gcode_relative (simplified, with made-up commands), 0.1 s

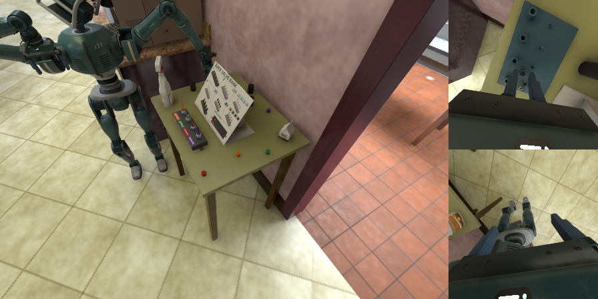R 279 -139 360, -1 0 -100, 0 -100 0, 110. L 140 677 60, -10 24 -97, 93 38 0, 21. Base. Camera 1412 316 907, -59 21 -78, 33 94 1

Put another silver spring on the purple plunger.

T2 G91 G1 X0.0 Y0.0 Z-9.0
